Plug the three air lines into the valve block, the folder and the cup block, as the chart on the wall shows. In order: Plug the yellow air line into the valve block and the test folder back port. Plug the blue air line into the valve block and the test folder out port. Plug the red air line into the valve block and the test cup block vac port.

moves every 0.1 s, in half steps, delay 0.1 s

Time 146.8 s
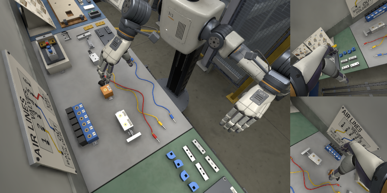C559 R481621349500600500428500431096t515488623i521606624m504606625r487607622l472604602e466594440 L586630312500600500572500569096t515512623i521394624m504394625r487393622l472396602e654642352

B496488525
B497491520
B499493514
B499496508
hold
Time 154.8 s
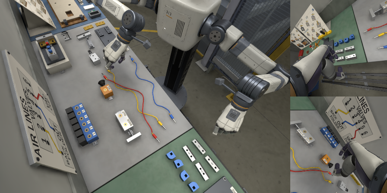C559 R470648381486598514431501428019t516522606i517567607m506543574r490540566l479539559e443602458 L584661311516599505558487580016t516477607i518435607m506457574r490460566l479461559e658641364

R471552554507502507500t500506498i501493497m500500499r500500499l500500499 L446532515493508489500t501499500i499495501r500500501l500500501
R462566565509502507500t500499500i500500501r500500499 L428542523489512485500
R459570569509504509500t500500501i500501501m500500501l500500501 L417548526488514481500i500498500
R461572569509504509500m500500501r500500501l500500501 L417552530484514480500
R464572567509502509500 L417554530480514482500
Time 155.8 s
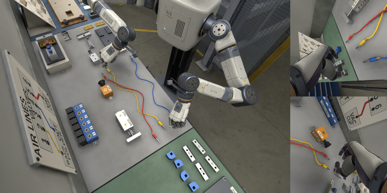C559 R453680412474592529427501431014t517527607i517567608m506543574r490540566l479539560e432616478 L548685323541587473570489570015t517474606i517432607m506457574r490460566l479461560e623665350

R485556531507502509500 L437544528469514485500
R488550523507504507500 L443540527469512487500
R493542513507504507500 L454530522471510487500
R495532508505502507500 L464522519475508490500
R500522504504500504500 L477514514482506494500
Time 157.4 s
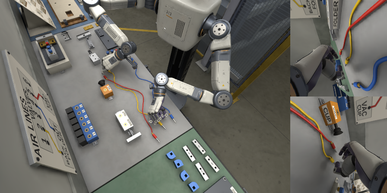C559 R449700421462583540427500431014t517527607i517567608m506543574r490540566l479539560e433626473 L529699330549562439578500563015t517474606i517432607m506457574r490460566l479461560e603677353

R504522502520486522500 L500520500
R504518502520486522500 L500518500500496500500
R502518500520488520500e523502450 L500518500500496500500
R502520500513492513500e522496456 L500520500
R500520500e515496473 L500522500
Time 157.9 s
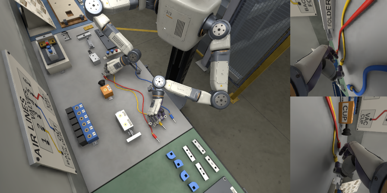C559 R449705422440564548437500422014t517527607i517567608m506543574r490540566l479539560e438629460 L529705330552561440575500566015t517474606i517432607m506457574r490460566l479461560e602680355

R500516502e507502489 L500518500
R500512502500500500500e503502494 L500512500
R500506500e502504496 L500506500
Rt501499500
Lt501500501
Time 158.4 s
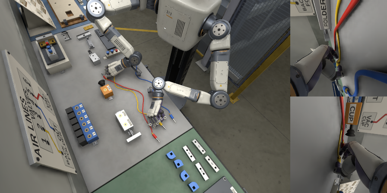C559 R449708422438561549438500421013t516527606i517567608m506543574r490540566l479539560e440628456 L529708330552561440575500566014t517474606i517432607m506457574r490460566l479461560e602681356

hold
Ri500501500 Li500501501
Rt501504500i500495500 Lt501495501i500505501
R500500500 L500502500t501495500
R500498500 L500498498i501506500
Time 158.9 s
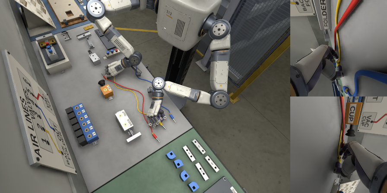C559 R449708422438561549438499421014t516527606i517567607m506543574r490540566l479539560e440628456 L529708330552561440575500566014t516474606i517432608m506457574r490460566l479461560e602681356

R500498500t501503500i501495500 Li501506500
Ri501495500 Li501506499
Ri500495500 Lt500498500i500506499
Rt500502500i500495500 Lt500497500i500505500
Rt500502499i500496498r500500499 Lt500501500i500501500
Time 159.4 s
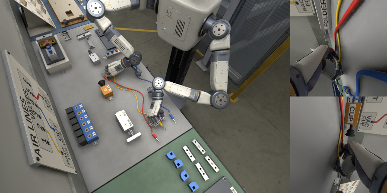C559 R449708422438561549438500421005t518532606i518560608m506543574r490540566l479539560e440628456 L529708330552561440575500566005t517469606i518441608m506457574r490460566l479461560e602680356

Rt501512494i502489493m500500497r500500497l500500498 Lt501492496i502508495m500500498r500500498l500500498
Rt502520488i504483487l501500497 Lt502483491i503515489m500500497r500500497
Rt503522486i505481486m500500497r500500497 Lt503478487i504520485m500500497r500500497l501500497
Rt503523486i505479486m500500497r500500497l501501497 Li504520485m500500497r500500497
Rt503523485m500500497r500500497 Lt503477486i504522484m500500497r500500497l501499497
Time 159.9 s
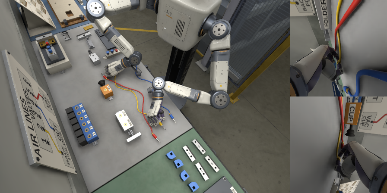C559 R449708422438561549438500421002t518533606i518558607m506543571r490540563l479539557e440628456 L529708330552561440575500566002t517467606i520443608m506457572r490460564l479461558e602680356

R500498500m500500497r500500497l500500498 L500500500m500500497r500500497
R506490505500502500500i505479485m500500497r500500497l500500498 L506490503500498500500m500500497r500500497l500500498
R513480511500506500500 L512480505t503477485m500500497r500500497l500500498
R528474521500510500500m500500497r500501497l500501498e512480483 L525472512500496500500
R541474530500510500500e521464468 L537474517i505523483m500500497r500499498l500499498
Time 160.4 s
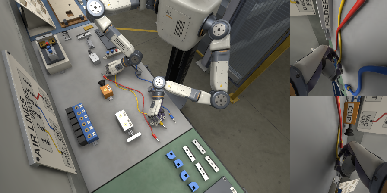C559 R450707422439561550437500422002t518533607i518558608m506543567r490540559l479540554e439627456 L530707331553561441575500566002t518466607i518442609m506457567r490460560l479460554e603680355

R551478535500510500500e530460457 L544478520500496500500
R553484537502510500500m500501498r499501499l500501499e537462451 L546484520
R555486539502510500500e541466450 L546488522500496498500m500499499r499499499l500499499
R553486539500510500500e534486461 L544488522
R551486537500510500500m500501499r500502499e525500470 L542486522500498500500e534524525
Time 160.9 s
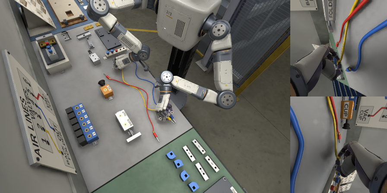C559 R463701432443561555430500428003t518533607i518558608m506544563r490541557l478541552e447618446 L541701336554561442573500568002t518466607i519443609m506456564r490459557l478459552e610678355

R549486537502508500500e527498470 L542484522500498500500i505522482m500499499r500499499e535556553
R543486532502506500500e529490471 L539486518e528560561
R534486523500504500500e526488474 L531486513e520544548
R519492512500504500500e515492485 L517492508498498500500e510522527
R506498505 L506498503e501508510
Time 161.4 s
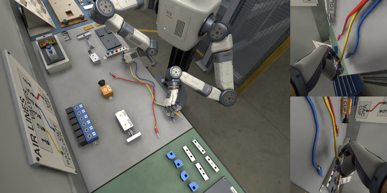C559 R474697441447561558426499433003t518533607i518558608m506545562r490543556l478542551e454616438 L551697341555561443572499569003t518466607i518443609m506455562r490458556l478458551e618688365

hold
hold
hold
hold
hold
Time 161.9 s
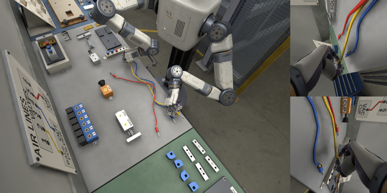C559 R475697441447561559425500433003t518533607i518558608m506545562r490543556l478542551e455616437 L552697341555561443572500570003t518466607i518443609m506455562r490458556l478458551e619689367

R500488500 L496488500e488520519
R502474500500502500500 L498474500500498500500e476542542
R500458500500504500500t502523483l500500499e507448507 L500458502500496500500e458558562
R500448502500504500500e517424508 L502448502500496500500e441560569
R500442500500504500500e523414512 L502442500500496500500e426554565
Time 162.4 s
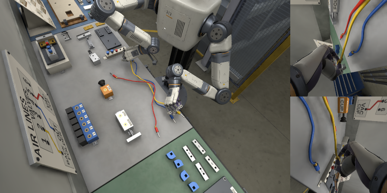C559 R475692441448561560425500434003t518533607i518558608m506545562r490543556l478542551e455611438 L551692341556561444571500571003t518466607i518443609m506455562r490458556l478458551e614697374

R500442500500504500500e520420518 L502442498498494498500e418540557
R500442500500506500500e514428525 L500442498498494498500e413528550
R500444500e516432528 L498444500e414516540
R500452500502504500500e520436526 L500452502500496500500e425508529
R500462500502504500500e516452522 L502462500e442502519
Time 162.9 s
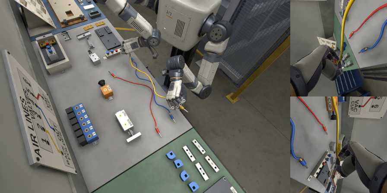C559 R475678441450562561422500437003t518534607i518558608m506545562r490543556l478542551e460591443 L552678341558561447568500573003t518466607i518443609m506455562r490458556l478458551e593706388

R500478500 L502478500e467500511
hold
L498500500
hold
hold
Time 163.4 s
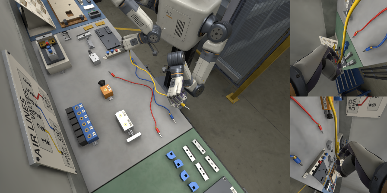C559 R475672442452561563421500439003t518534607i518558608m506545562r490543556l478542551e462585447 L552672342559561447567500574003t518466607i518443609m506455562r490458556l478458551e585707391

hold
R494500479 L491500491
R486502459498500500500 L482498482
R477502440488502495500 L475496470507500507500
R472500429481504490500 L472492459515500515500
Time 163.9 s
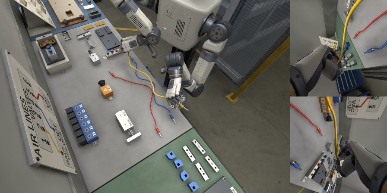C559 R474672436452562562421500439003t518534607i518558608m506545562r490543556l478542551e462585446 L549672339559561448567499574003t518466607i518443609m506455562r490458556l478458551e584706390

R471496425471506485500 L472488453522502522500
R473496427467506483500 L476486452524502526500
R473494425463506483500 L476484452526502526500
R473494423463506483500 L477484450526502526500
R469494419463508483500 L475484447527502529500
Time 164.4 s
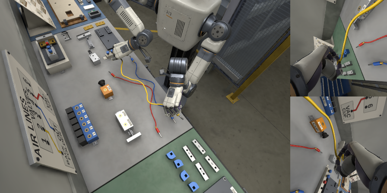C559 R467672418463580548418496443003t518534607i518558608m506545562r490543556l478542551e455586454 L543669329546580460567498574003t518466607i518443609m506455562r490458556l478458551e570700386

R470496415463508483500 L471486449527502529500
R468496413463506483500 L468486451525502528500
R468496413463506483500e483518510 L466486451525502528500
R468496411463506483500 L464488452525502528500e469454469
R468498409465506483500 L462490456526502526500e485458464
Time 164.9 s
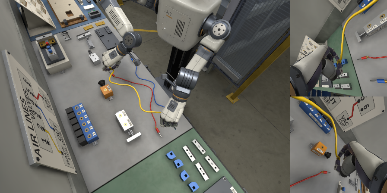C559 R459671393481596519413492452003t518534607i518558608m506545562r490543556l478542551e449590459 L533666315520597484570497572003t518466607i518443609m506455562r490458556l478458551e557688379

R467498406463508483500 L460494460525502528500e495462463
R467500405463508483500 L455496462525502528500e499466468
R469502407463506483500 L453500467525502528500e505472468
R469502405463506483500 L450502471525502528500e511476469
R469504407463506483500 L448506475525502528500e515482471
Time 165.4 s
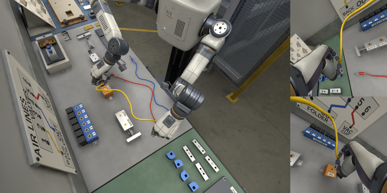C559 R451671367497599489409493460003t518534607i518558608m506545562r490543556l478542551e446598457 L521665306496600508572497570003t518466607i518443609m506455562r490458556l478458551e555678369

R469506407463508483500t501523482i505479486 L448510479527502529500e516484475
R470510409463508483500 L445514483527502529500e518490480
R472510411463508483500 L445516487525500528500e518494482
R474512415463506483500 L447520491526500526500e517498486
R474514417463506483500i505478484 L446522495525502528500e517500490
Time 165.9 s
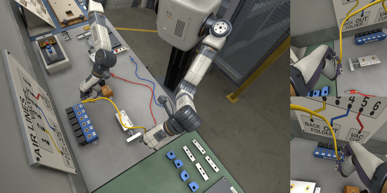C559 R443673343510591459405496468002t516535607i518558609m506545562r490543556l478542551e445610451 L505668303473591532574498568003t518466607i518443609m506455562r490458556l478458551e559674363

R474520417465508483500 L442528497525502528500e517502492
R474524415469506485500 L440536500522500524500e516506496
R477530420479504492500 L441544505513500513500e514510497
R480532430490502497500 L449546507e516510497
R488534453 L465544507500500502500e518512498
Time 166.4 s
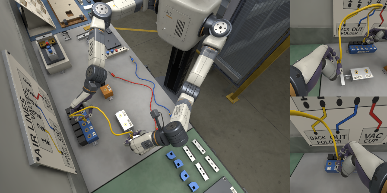C559 R436678321517577438404500473002t515535606i518559609m506545562r490543556l478542551e451624441 L490676303458577548575499566003t518466607i518443609m506455562r490458556l478458551e563674361

R496528476 L482534504e520510498
R501518490 L492520503e514508499
L498506502
hold
Rt505522484i505477483
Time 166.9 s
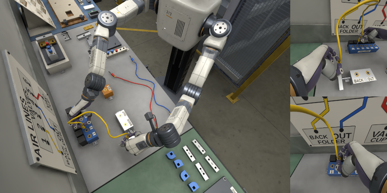C559 R434683316517576438404500473002t515535606i519559609m506545562r490543556l478542551e457630434 L486681304458577548575500566003t518466607i518443609m506455562r490458556l478458551e566675360

hold
hold
R502506502500500502500
R504512504502500504500t505518487i504481487
R502512504502500504500t504514490i503484490m500501499r500501499l500501499
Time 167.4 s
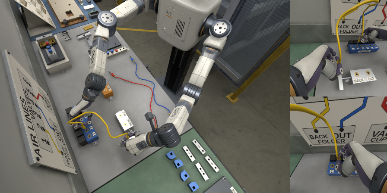C559 R435683316516577438404499473002t515535607i518558609m506545562r490543556l478542551e457630434 L486681304458577548575500566003t518466607i518443609m506455562r490458556l478458551e566676360

R500508502t503510493i502488493
R500506500
Ri502489493m500499501r500499500l501500501
hold
hold
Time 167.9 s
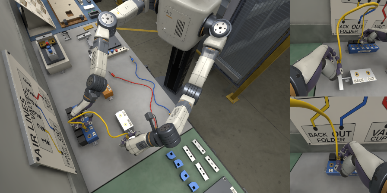C559 R435685316515577438404498473003t517534607i518558609m506546562r490544555l478543550e457631434 L486681304458577548575500566003t518466607i518443609m506455562r490458556l478458551e566676360

hold
R500500500
R496502502
R496504502
R496506502
hold
R500504500
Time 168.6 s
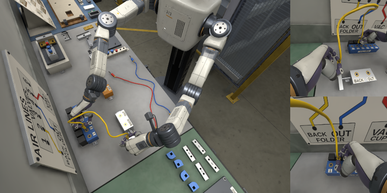C559 R434686317515577438404498473003t517534606i518558609m506545562r490543555l478542551e457632434 L486681304458577548575500566003t518466607i518443609m506455562r490458556l478458551e566676360

hold
R500504500
R500504500
hold
R502504500
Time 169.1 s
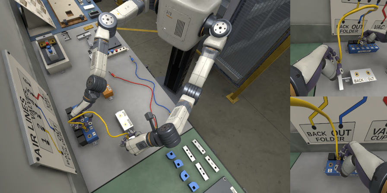C559 R434687317515577438404498473003t517534606i518558609m506545562r490543555l478542551e457632434 L486681304458577548575500566003t518466607i518443609m506455562r490458556l478458551e566676360

R502506500
R500508500
R500508500
R500506500
R500506500
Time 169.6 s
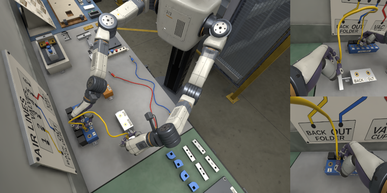C559 R434689317515577438404498473003t517534606i518558609m506545562r490543555l478542551e457633434 L486681304458577548575500566003t518466607i518443609m506455562r490458556l478458551e566676360

R500504500
R500504500
R500506500i502489494
R500508500t502512493i502488494
Rt503514491i503486492
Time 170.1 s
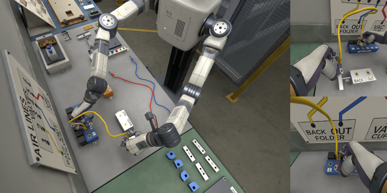C559 R434689317515577438404498473003t517534606i518558608m506545562r490543555l478542551e458634434 L486681304458577548575500566003t518466607i518443609m506455562r490458556l478458551e566676360

Rt503517490i504484490
R500500498t503519488i504481488
hold
hold
R500500500t503520487
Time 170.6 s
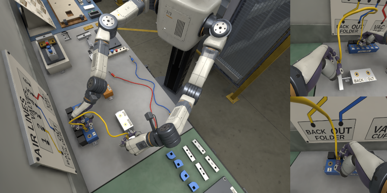C559 R434690317515577438404498473003t518534606i519558609m506545562r490543555l478542551e458634433 L486681304458577548575500566003t518466607i518443609m506455562r490458556l478458551e566676360

Ri504481487
hold
Rt502517489i503484489 Lt503478485i506523481r500499500
Rt501513492i502488493m500500499r500501499l500500499
R502504498502500502500t501511493i502489494r500501500
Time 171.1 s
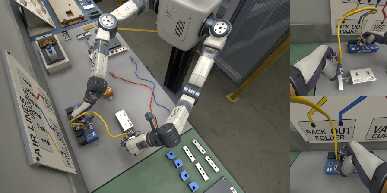C559 R434689317515577438404498473003t518534606i519558609m506545562r490543555l478542551e458634434 L486681304458577548575500566003t518467607i518443609m506455562r490457556l478458551e566676360

R504508498505500507500l500499500
R504516496505500509500t502512493i503488493m500500501r500500501
R502522496t502514491i503486491
R500526498t502516491i502484490
R498528500t502518490i501482488
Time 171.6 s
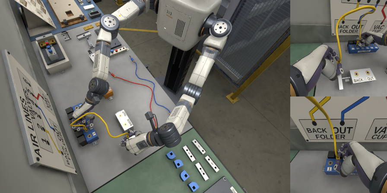C559 R435691317512579440404494473003t519534605i520558609m506545563r490544556l478541550e459634432 L486681304458577548575500566003t518467607i518443609m506455562r490457556l478458551e566676360

R500528498t502520488i504480486
R500528498t502522486i505478484
R500530498
R500534498
R500534496
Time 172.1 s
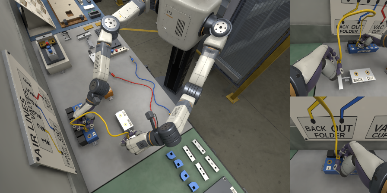C559 R434693317512579439404494473003t520534605i519558608m506545563r490544556l478541550e460636432 L487681305458577548575500566003t518467607i518443609m506455562r490457556l478458551e566676360

R500532496
R502524496
R502526498
R502528498
R500526496
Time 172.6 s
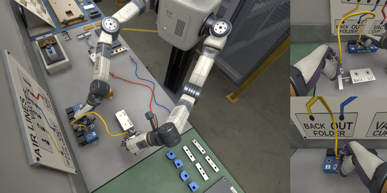C559 R434695317512579440404494473002t520534605i519558608m506545563r490544556l478541550e460637432 L486681304458577548575500566003t518467607i518443609m506455562r490457556l478458551e566676360

R500528498
R502530498
R502532498
R500534496
hold
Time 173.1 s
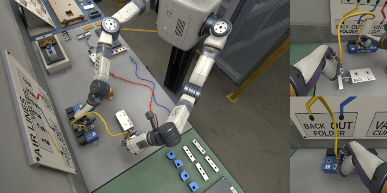C559 R434696317511579439404493473002t520534605i519558608m506545563r490544556l478541550e460637432 L487681305458577547575500566003t518467607i518443609m506455562r490457556l478458551e566676360

R500536498
hold
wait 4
R500528498
R500522498
R500518498
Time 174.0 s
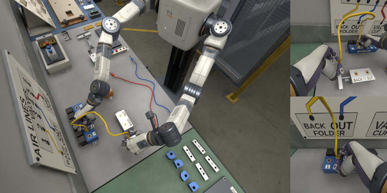C559 R434696317511579439404493473002t521534605i519558608m506545563r490544556l478541550e460638432 L487681305458577548575500566003t518467607i518443609m506455562r490457556l478458551e566676360

R500512498
R502506498
R502500498
R500494498
R500492498
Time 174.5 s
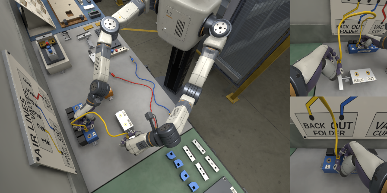C559 R434695317512579440404494473002t520535606i518558609m506545563r490544556l478541550e459637432 L486681304458577548575500566003t518467607i518443609m506455562r490457556l478458551e566676360

hold
hold
hold
hold
R500498500
Lt501478486
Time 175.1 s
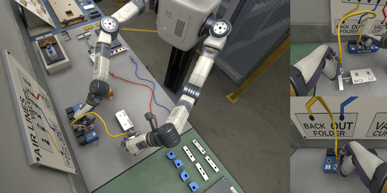C559 R434695317512579440404495473002t519534606i518558609m506545563r490544556l478541550e459636432 L486681304458577548575500566003t518467607i518443609m506455562r490457556l478458551e566675360

hold
hold
R500500500
hold
hold
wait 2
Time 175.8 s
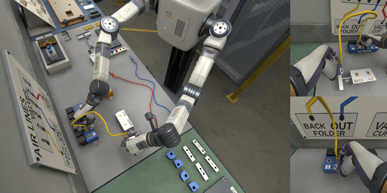C559 R434695317512579440404494473002t519535606i518558609m506545563r490544556l478541550e459636432 L486681304458577548575500566003t517467607i518443609m506455562r490457556l478458551e566676360

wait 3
Rt501520488i504481486
Rt501509495i502491495
Rt500499500i500501500
Rt500497500i499503500
Rt500495501i499505500
Rt499491500i499510499m500499504r500498503l501498502
Rt498494501i499507499m500499506r500499503l501498505
Rt498497500m500500506r500498506
Rt499500500m500500506l500500506
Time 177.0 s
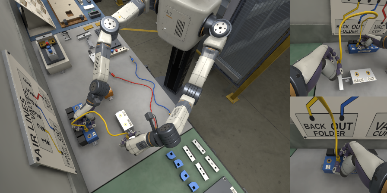C559 R435695317512579440404494473015t518526607i517566608m506544566r490542558l478540553e459636432 L486681304458577548575500566003t517467607i518443609m506455562r490457556l478458551e566676360

R499488508m500500505r499500504l500500504 L500498504500498500500
R498472518m500499504r500500502l500500503 L497496508500496500500e510508501
R499454532r500500502 L496492518500492500500e518516504
R506446541500498500500m500500501l501500501 L495490528500490500500e519524510
R520446544500488498500r500500502 L494490540500486500500e520532518
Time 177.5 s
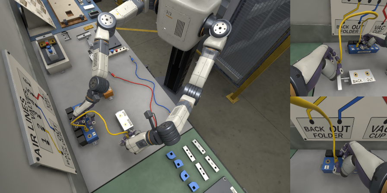C559 R434690320512579440404494473015t518526607i517568608m506543574r490541564l478539559e455632436 L486681306456577546573500569003t517467607i518443609m506455562r490457556l478458551e568677361

R534454541500476496500r500499501 L492492547500482500500e524536518
R545470530500470496500r500499501 L491496549500482500500e522536524
R554486521499468494500 L491500551502482500500e511536529
R555496511499468494500 L490502547502482502500e514532525
R554504507499468494500 L492508543500482502500e522528518
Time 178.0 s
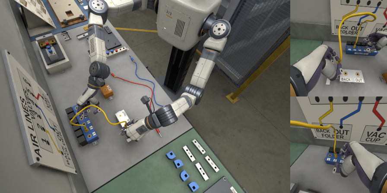C559 R443680329523579443409496458015t517526607i517568608m506544574r490540566l479539559e445622448 L484679316451577540563500578003t517467607i518443609m506455562r490457556l478458551e573686366

R542504502498472496500 L495510532500484500500e521522514
R530504499500476496500 L496514524502488500500
R518502500500482496500 L497514514502490500500
R508502499500488498500 L497514508500492500500
R502502500500494500500 L500508502500494500500
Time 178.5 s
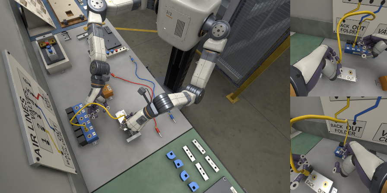C559 R455681331541577450423499436015t517526607i517568608m506544574r490540566l479539559e444622450 L482682325444577532550500587003t517467607i518443609m506455562r490457556l478458551e577692371

hold
hold
L500500500
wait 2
L500508500
L500514500
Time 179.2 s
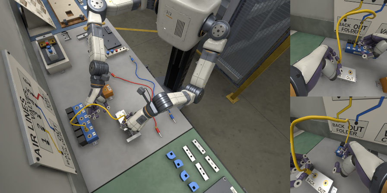C559 R455681331542577452425499434015t517526607i517568608m506544574r490540566l479539559e444622450 L482683325444577531548500588003t517467607i518443609m506455562r490457556l478458551e577693372

L500516502
L500512500
L500506500498500500500
hold
hold
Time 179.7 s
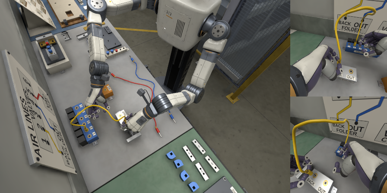C559 R455681331542577452425499434015t517526607i517568608m506544574r490540566l479539559e444622450 L482686325444577531548500588003t517467607i518443609m506455562r490457556l478458551e578694373

L500500500
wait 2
L500502500
L500504500
L498506502
hold
L500504500
hold
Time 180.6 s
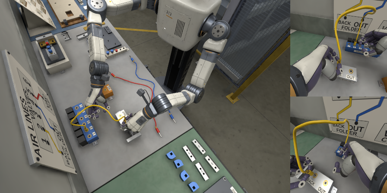C559 R455681331542577452425499434015t517526607i517568608m506544574r490540566l479539559e444622450 L482687325444577530548500588003t517467607i518443609m506455562r490457556l478458551e578695373

L500504500
L500504500
L500506500
L500504500
L500506500
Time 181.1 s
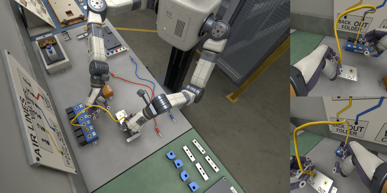C559 R455681331542577452425499434015t517526607i517568608m506544574r490540566l479539559e444622450 L482688325444577530548500588003t517467607i518443609m506455562r490457556l478458551e578695374

L500506500
L500506500
hold
hold
hold
